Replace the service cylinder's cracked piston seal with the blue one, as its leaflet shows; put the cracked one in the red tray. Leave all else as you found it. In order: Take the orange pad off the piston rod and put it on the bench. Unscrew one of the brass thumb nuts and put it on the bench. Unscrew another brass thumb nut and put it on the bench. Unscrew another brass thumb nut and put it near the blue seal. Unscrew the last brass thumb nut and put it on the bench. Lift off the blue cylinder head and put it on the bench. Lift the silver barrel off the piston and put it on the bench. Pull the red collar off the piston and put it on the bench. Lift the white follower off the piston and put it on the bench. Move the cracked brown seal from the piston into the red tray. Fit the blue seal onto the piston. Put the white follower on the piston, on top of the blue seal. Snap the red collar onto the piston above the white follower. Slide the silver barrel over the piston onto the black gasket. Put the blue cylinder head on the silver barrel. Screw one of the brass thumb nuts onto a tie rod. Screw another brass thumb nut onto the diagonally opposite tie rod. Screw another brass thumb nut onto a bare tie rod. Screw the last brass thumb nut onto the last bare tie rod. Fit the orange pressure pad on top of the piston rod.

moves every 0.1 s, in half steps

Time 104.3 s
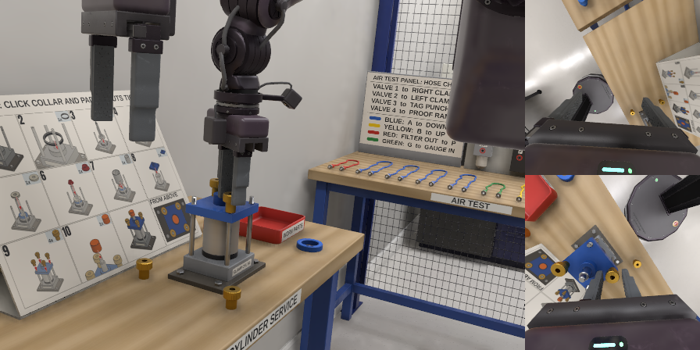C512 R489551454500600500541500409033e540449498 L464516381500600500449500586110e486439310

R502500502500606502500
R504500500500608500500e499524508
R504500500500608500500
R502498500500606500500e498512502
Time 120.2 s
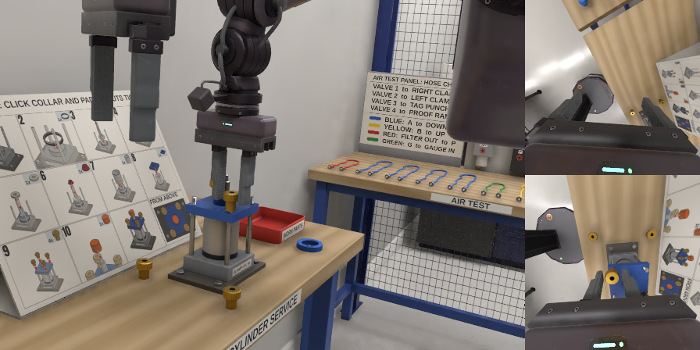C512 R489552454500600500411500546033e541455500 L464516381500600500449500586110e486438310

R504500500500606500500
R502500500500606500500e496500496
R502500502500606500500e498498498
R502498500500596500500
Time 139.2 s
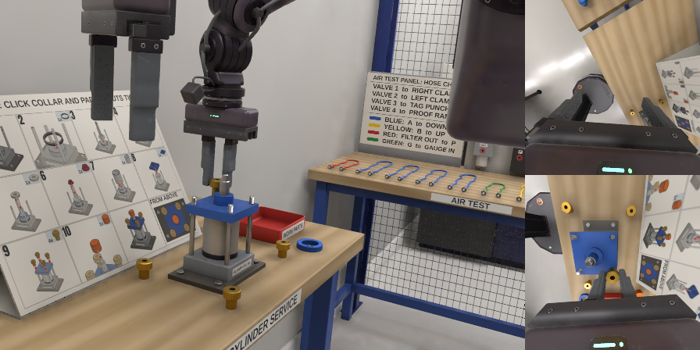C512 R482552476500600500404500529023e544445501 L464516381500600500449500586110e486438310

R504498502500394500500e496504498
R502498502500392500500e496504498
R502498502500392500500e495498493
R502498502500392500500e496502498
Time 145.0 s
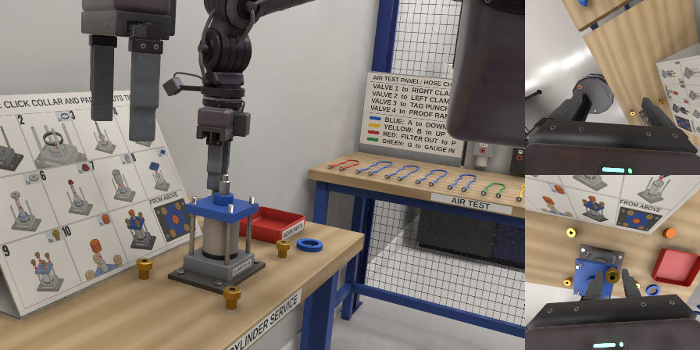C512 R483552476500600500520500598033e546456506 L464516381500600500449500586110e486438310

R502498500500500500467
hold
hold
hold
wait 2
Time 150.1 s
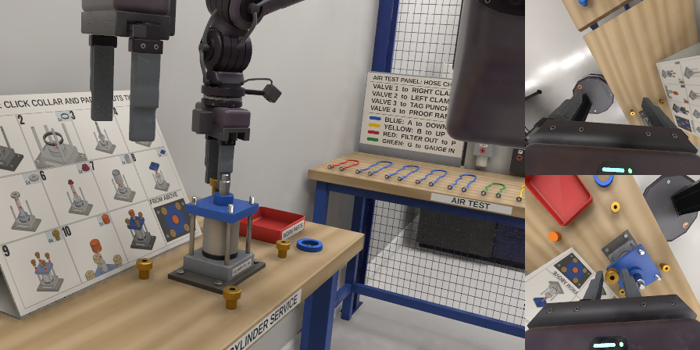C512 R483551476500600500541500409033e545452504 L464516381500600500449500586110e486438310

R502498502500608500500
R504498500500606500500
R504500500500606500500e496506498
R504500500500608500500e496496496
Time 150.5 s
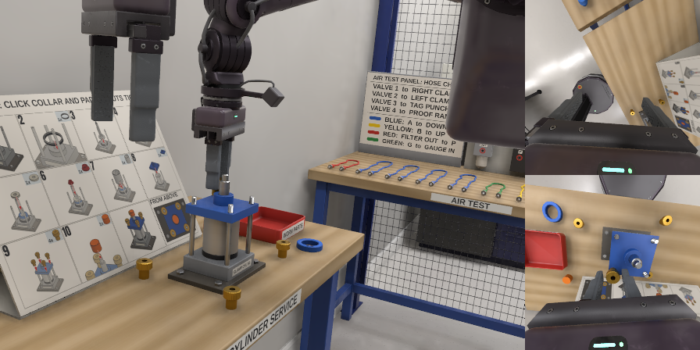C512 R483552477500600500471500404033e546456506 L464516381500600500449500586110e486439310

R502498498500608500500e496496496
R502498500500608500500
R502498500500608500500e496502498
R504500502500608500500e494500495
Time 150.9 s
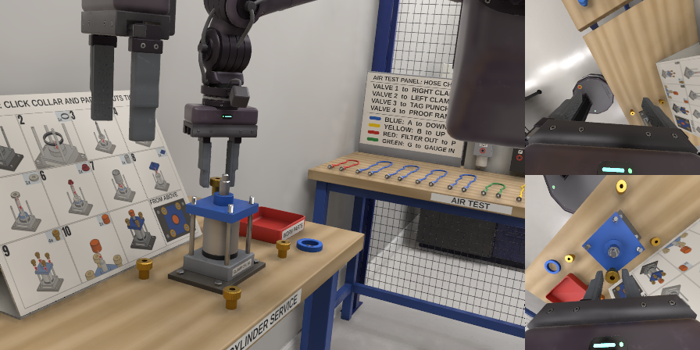C512 R482551476500600500406500467033e546456506 L464516381500600500449500586110e486438310

R504500500500606500500e496496496
R504500500500606500500
R502498500500608500500e498498498
R504500500500608500500
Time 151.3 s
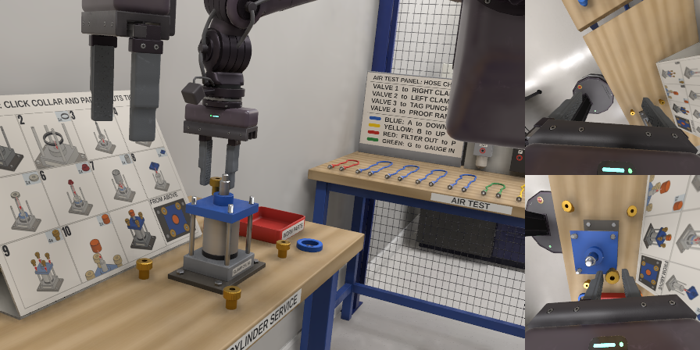C512 R482552476500600500412500547033e546456506 L464516381500600500449500586110e486439310

R504498500500606500500e494502495
R504500500500608500500e496504498
R502498500500608500500e496496496
R504500500498606500500
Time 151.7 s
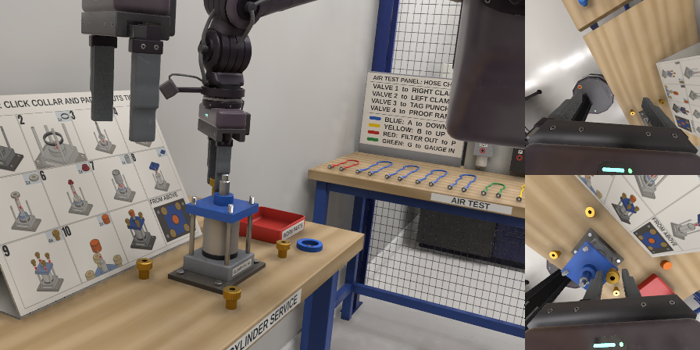C512 R483552476500600500464500593033e546456506 L464516381500600500449500586110e486438310

R502498500500594500500e498498498
R504500502500578500500e495492493
R502498500500544500500
R504498500500514500500
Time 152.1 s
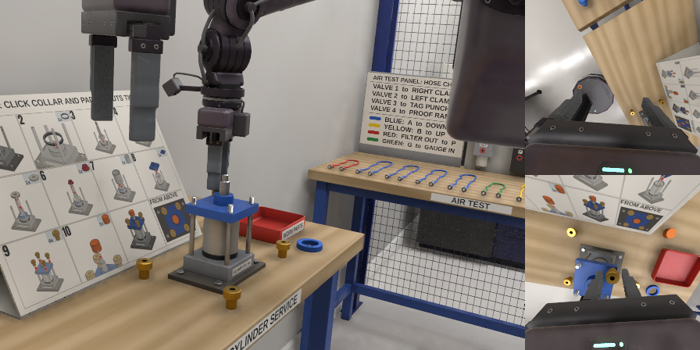C512 R482552476500600500520500598033e545456505 L464516381500600500449500586110e486438310

hold
hold
R502500500500500500467
hold
hold
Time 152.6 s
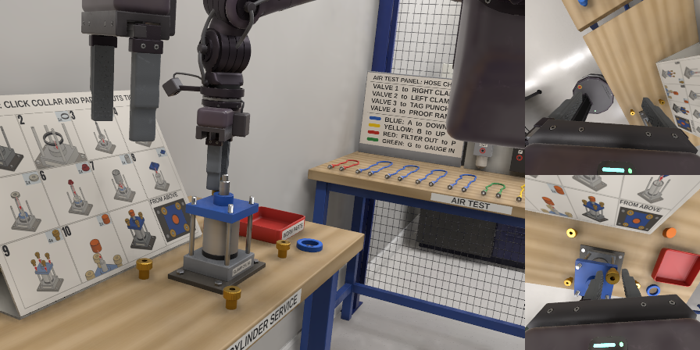C512 R482552476500600500521500598031e545456505 L464516381500600500449500586110e486438310

R504498500
hold
hold
R504498500500492502500
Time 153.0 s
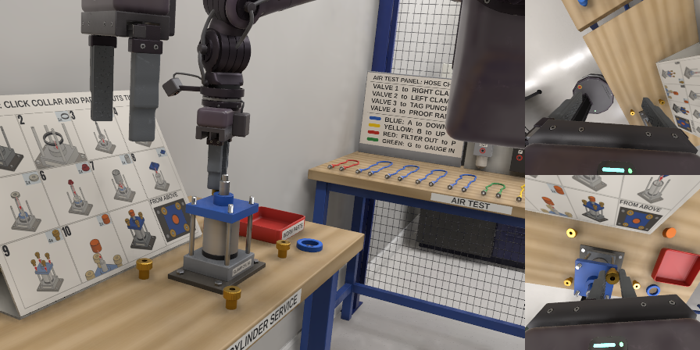C512 R482552476500600500520500598023e545456505 L464516381500600500449500586110e486438310

R504498500500454502500
R504498500500414500500
R504498500500396500500e495472488
R504498500500392500500
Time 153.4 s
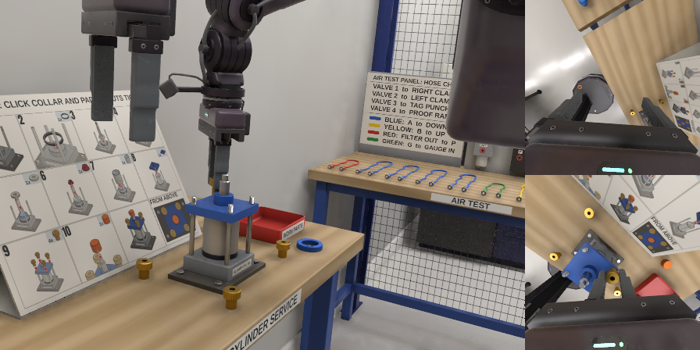C512 R482552476500600500457500590023e545452504 L464516381500600500449500586110e486439310

R504498500500392500500
R504498500500392500500
R504498500500392500500e492472481
R504498502500394500500e493484487
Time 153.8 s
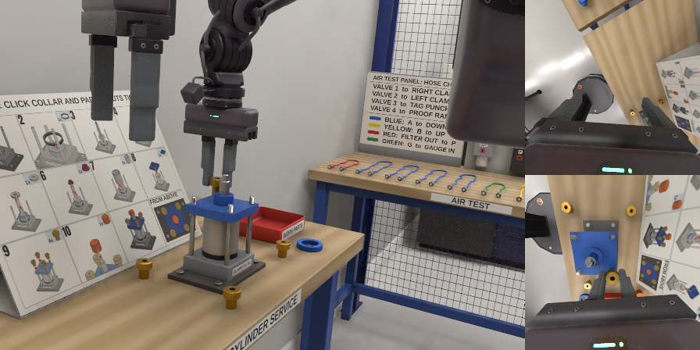C512 R482552476500600500408500539023e544446501 L464516381500600500449500586110e486438310

R504498502500394500500
R502498502500392500500e496500496
R502498502500392500500e496508500
R502498502500392500500
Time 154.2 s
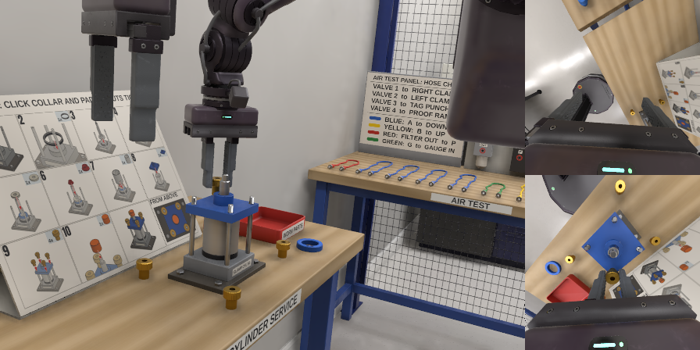C512 R483552476500600500409500459023e544446501 L464516380500600500449500586110e486438310

R502498502500392500500e496504498
R502498502500392502500
R502498502500394502500e498502498
R502498500500392502500e496508500
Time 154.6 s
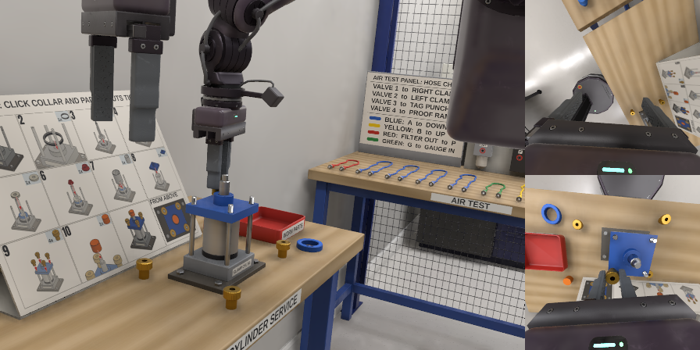C512 R483552476500600500478500402023e544445501 L464516380500600500449500586110e486439310

R502498500500392502500
R502498500500392502500e496498496
R502498500500392502500e498504500
R502498500500394502500e498506500
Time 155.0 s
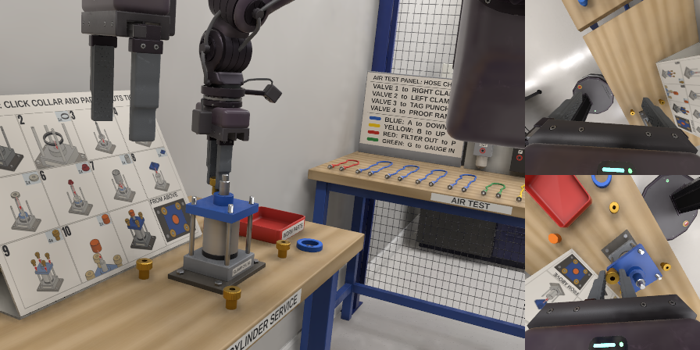C512 R483552476500600500548500412023e544445500 L464516381500600500449500586110e486438310

R502498500500392502500e498504500
R502498500500392500500e496498496
R502498500500392500500e496502498
R502498500500394502500
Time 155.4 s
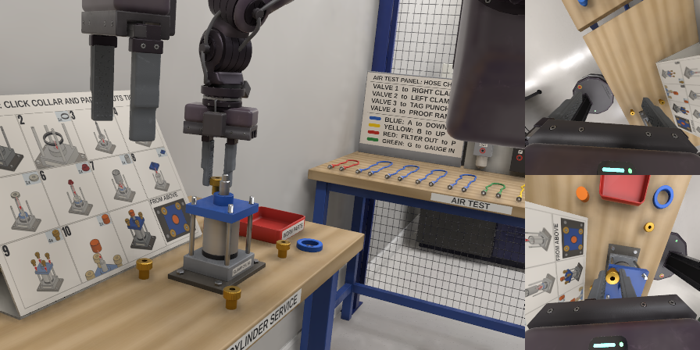C512 R483552476500600500599500486023e544445500 L464516381500600500449500586110e486438310

R502498500500406500500
R502498500500422500500
R502498500500454502500
hold
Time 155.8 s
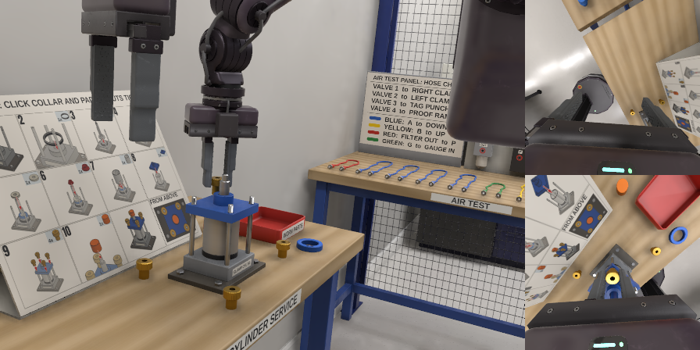C512 R483552476500600500595500532023e543441498 L464516381500600500449500586110e486438310

R502498500500498500500
hold
hold
R502498500500500500510
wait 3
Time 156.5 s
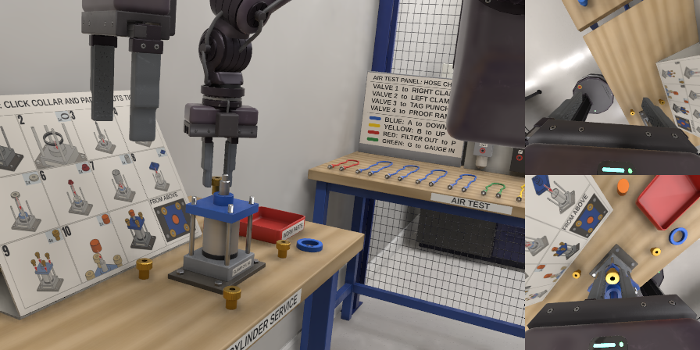C512 R482552476500600500594500533023e543441498 L464516381500600500449500586110e486438310

hold
R504498500
R504498500500508500500
R504498500500546500500
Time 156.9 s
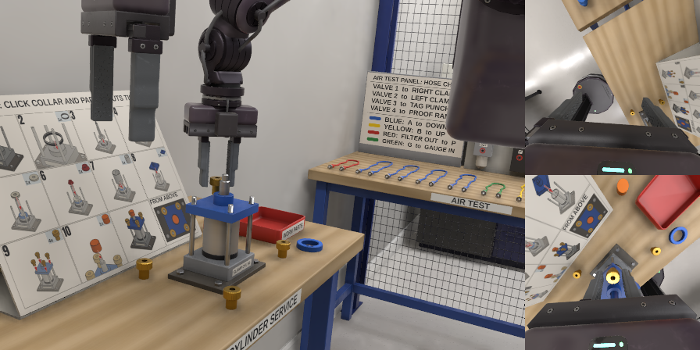C512 R482551476500600500595500531033e543441498 L464516380500600500449500586110e486438310

R504500500500586500500
R504500502500604500500
R504500502500608502500
R504500500500608502500
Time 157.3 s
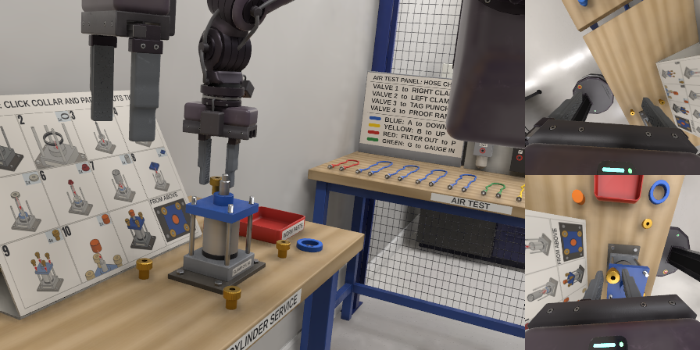C512 R482551476500600500591500459033e545447502 L464516381500600500449500586110e486438310

R504500500500608500500
R502498500500608500500
R502498500500606500500
R504500500500606500500
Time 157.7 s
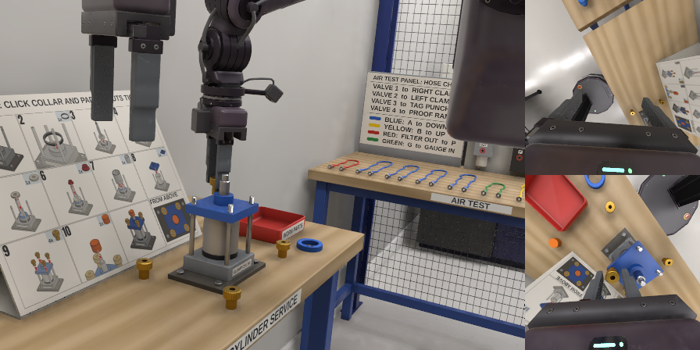C512 R482551476500600500532500405033e545454505 L464516381500600500449500586110e486438310

R504500500500608500500e500518504
R502500500500608500500e496506498
R502498500500606500500e496504498
R504498500500606500500e498498498
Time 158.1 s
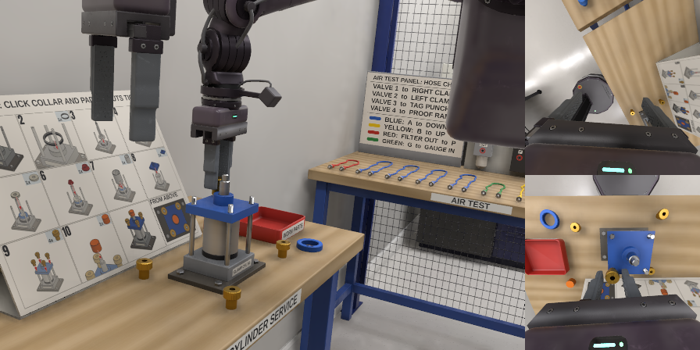C512 R482552476500600500461500408033e546456506 L464516381500600500449500586110e486438310

R504500500500608500500e498500498
R502500500500608500500e498498498
R502498500500608500500e494502495
R504498500500608500500e496504498
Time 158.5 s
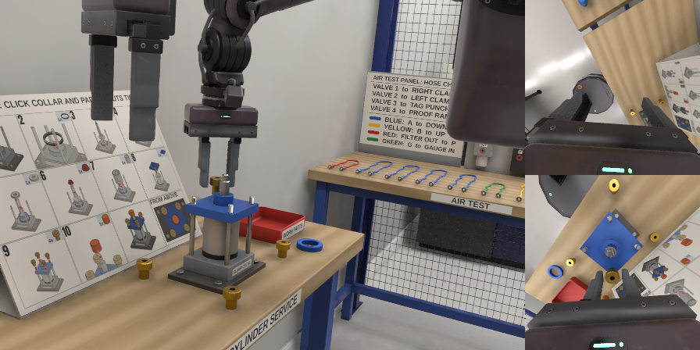C512 R482552476500600500406500466033e546456506 L464516381500600500449500586110e486438310

R504500500500608500500e498506500
R504500500500606500500e498498498
R504498500500606500500e498500498
R502498500500608500500e494504495
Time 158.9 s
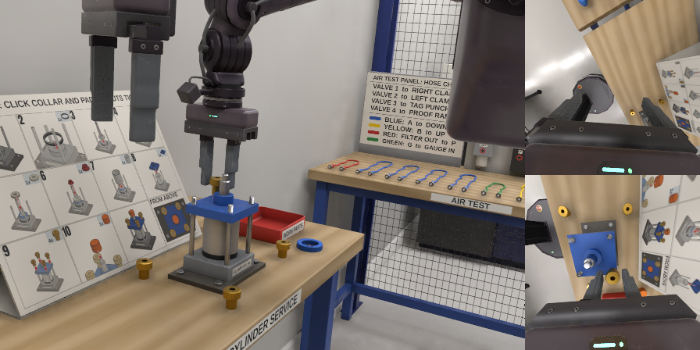C512 R483552476500600500416500555033e546456506 L464516381500600500449500586110e486439310

R502500500500608500500e496504498
R504500500500608500500e494502495
R504498500500606500500e496504498
R502498500500594500500e496496496
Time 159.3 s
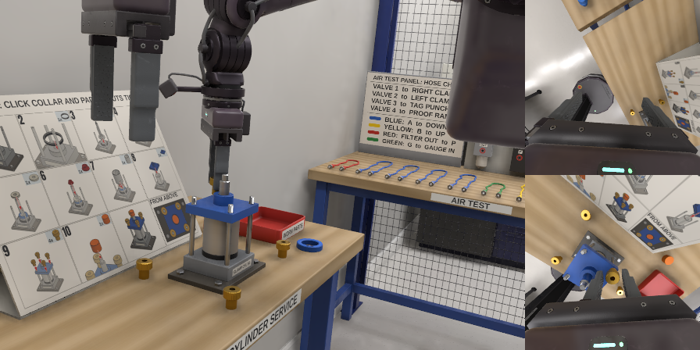C512 R482552476500600500484500599033e546456506 L464516381500600500449500586110e486438310

R504500502498578500500
R504498500500544500500
R504498500500514500500
R502498500
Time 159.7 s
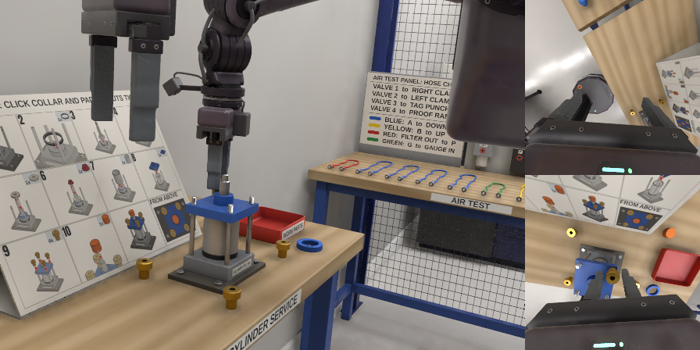C512 R483552476500600500521500598033e546457506 L464516381500600500449500586110e486439310

hold
R502500500500500500467
hold
hold
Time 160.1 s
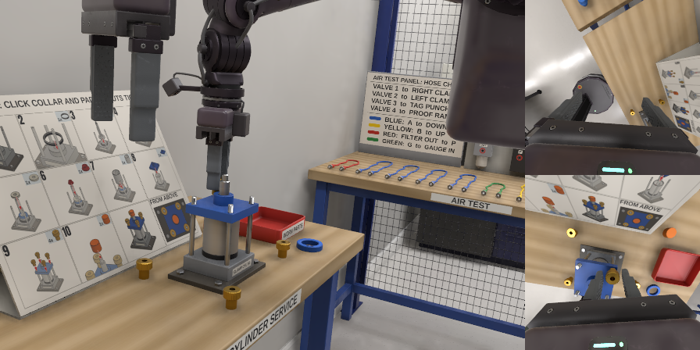C512 R482552476500600500521500598033e546457506 L464516381500600500449500586110e486439310

hold
hold
hold
R504498500500492502500
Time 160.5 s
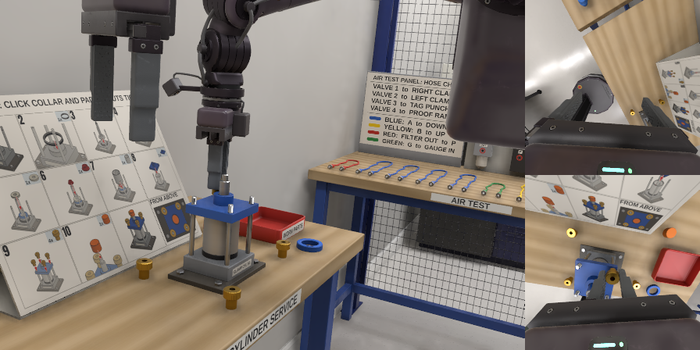C512 R482552476500600500521500598023e546457506 L464516381500600500449500586110e486439310

R504498500500454502500e497486494
R504498500500414500500
R504498500500396500500
R504498500500392500500e493472485
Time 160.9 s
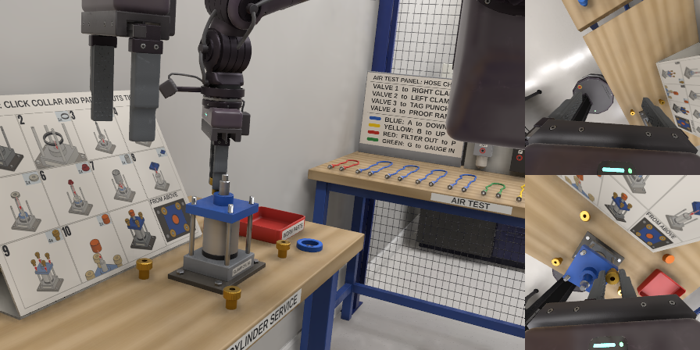C512 R482552476500600500467500594023e545453505 L464516380500600500449500586110e486439310

R504498500500392500500
R504498500500392500500
R504498500500394500500
R504498500500394500500
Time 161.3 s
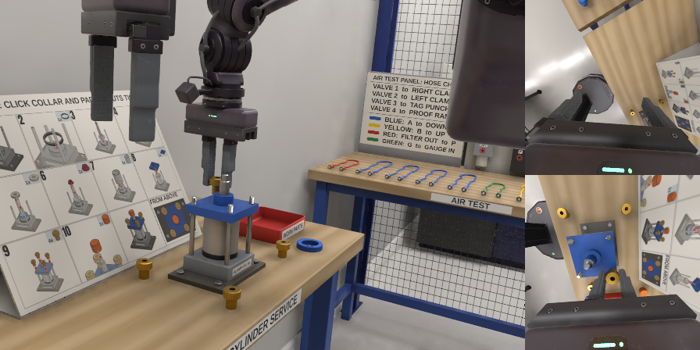C512 R483552476500600500408500539023e544447502 L464516381500600500449500586110e486439310

R504498502500392500500e495488490
R502498502500392500500e496498496
R502498502500392500500e496502498
R502498502500392500500e496502498
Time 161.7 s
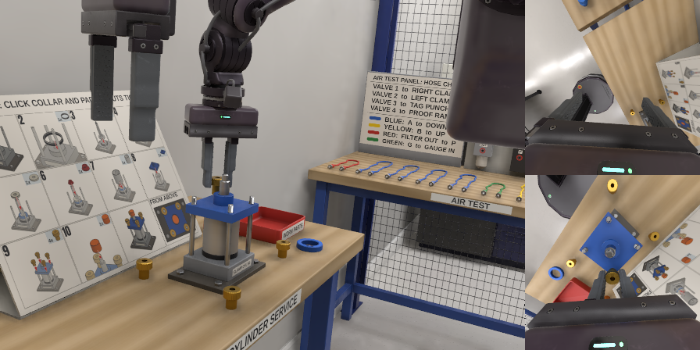C512 R483552476500600500409500459023e544446501 L464516380500600500449500586110e486438310

R502498502500392500500e496504498
R502498500500394502500
R502498500500394502500e498500498
R502498500500392500500e498504500
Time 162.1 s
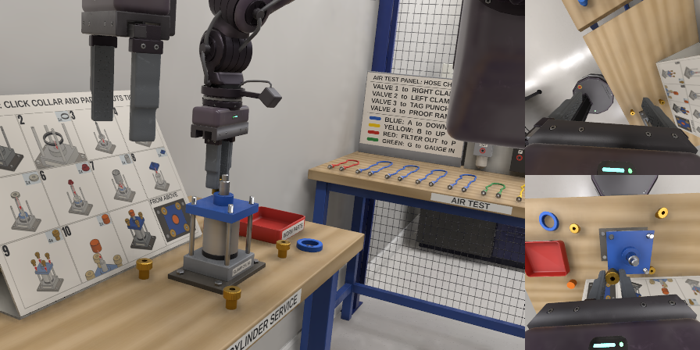C512 R483552476500600500468500405023e544445500 L464516381500600500449500586110e486438310

R502498500500392500500e498504500
R502498500500392502500e498504500
R502498500500392500500e498500498
R502498500500392500500e496502498
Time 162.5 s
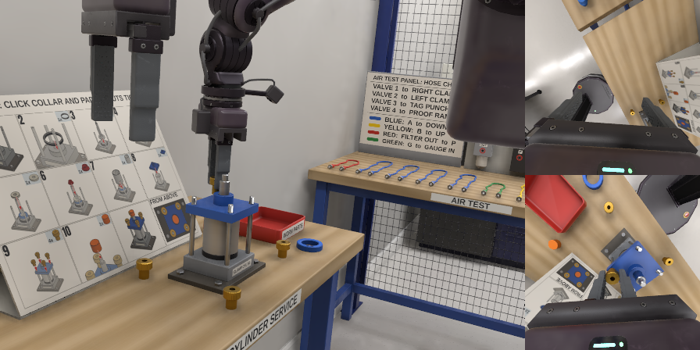C512 R483552476500600500548500412023e544445500 L464516381500600500449500586110e486438310

R502498500500392500500e498500498
R502498500500394500500e498502498
R502498500500394500500e500506502
R502498500500394500500
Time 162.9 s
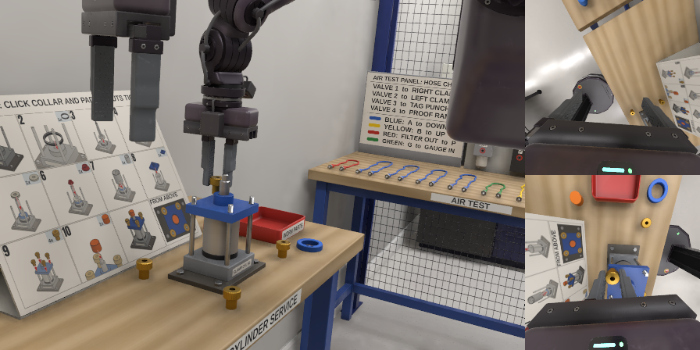C512 R483552476500600500597500476023e544445501 L464516381500600500449500586110e486439310

R502498500500404500500
R502498500500422500500
R502498500500456500500
R502498500500486500500
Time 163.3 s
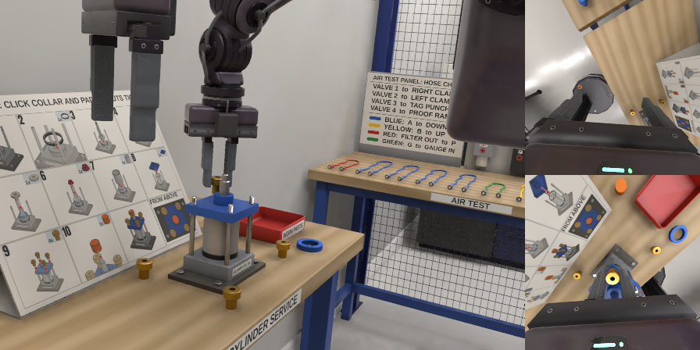C512 R483552476500600500595500532023e543442498 L464516381500600500449500586110e486439310

hold
hold
R502498500500500500510
hold
hold
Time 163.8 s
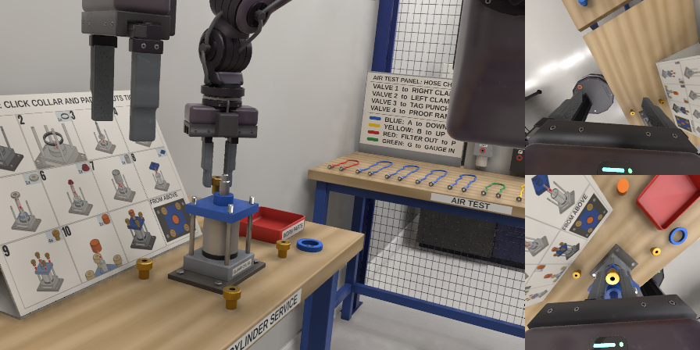C512 R482552476500600500594500533026e543442498 L464516381500600500449500586110e486439310

hold
R504498500
hold
R506500501500524500500
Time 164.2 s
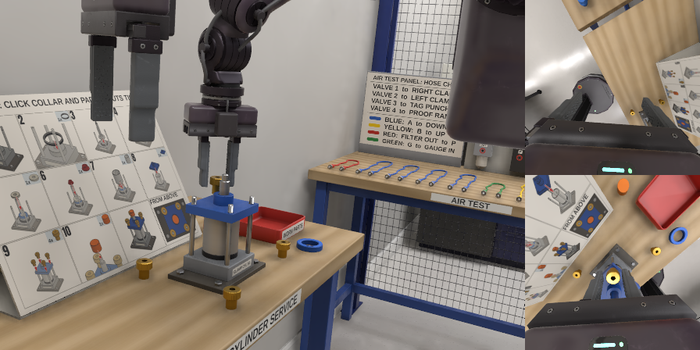C512 R482551476500600500595500533033e543442498 L464516381500600500449500586110e486439310

R504500500500568500500
R504500502500598500500
R502498502500606502500
R504498500500608502500
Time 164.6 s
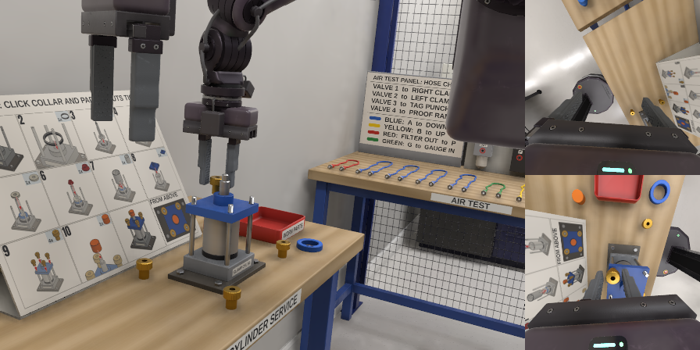C512 R482551476500600500591500459033e544447502 L464516381500600500449500586110e486439310

R504500500500608500500
R504500500500606500500
R502498500500608500500
R502498500500608500500
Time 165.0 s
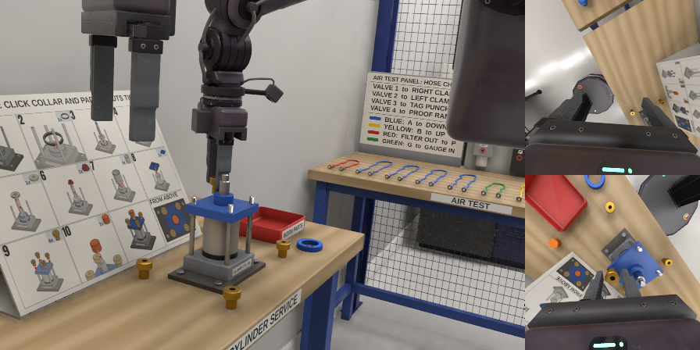C512 R482551476500600500531500405033e545454505 L464516381500600500449500586110e486439310

R502500500500606500500e498524504
R504500500500606500500e498506500
R504500500500608500500e496504498
R504498500500608500500e498498498
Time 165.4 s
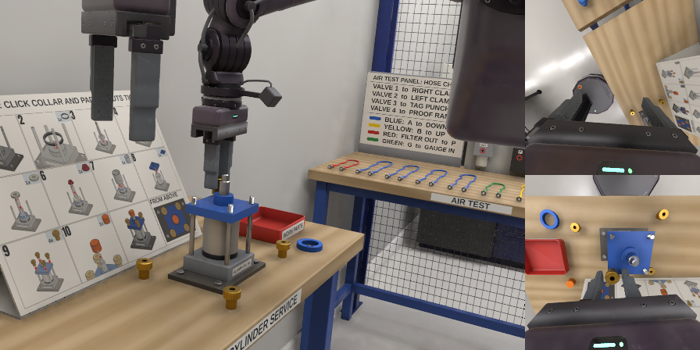C512 R482551476500600500461500408033e546456506 L464516381500600500449500586110e486438310

R504500500500608500500e498500498
R502498500500606500500e496498496
R502498500500608500500
R502498500500608500500e496502498
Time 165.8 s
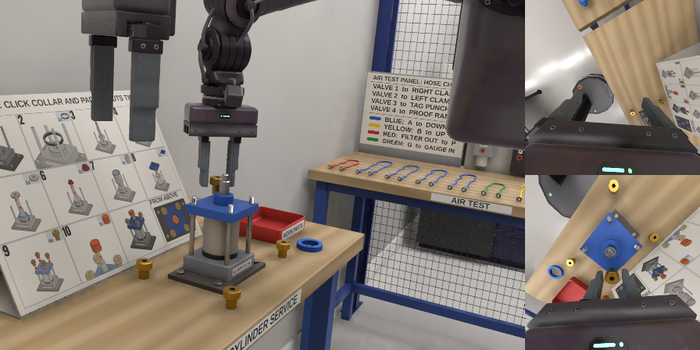C512 R482551476500600500403500477033e546457506 L464516381500600500449500586110e486439310

R504500502500608500500e498496498
R502498500500606500500e496496496
R504500500500606500500e496506498
R504500500500608500500e496504498
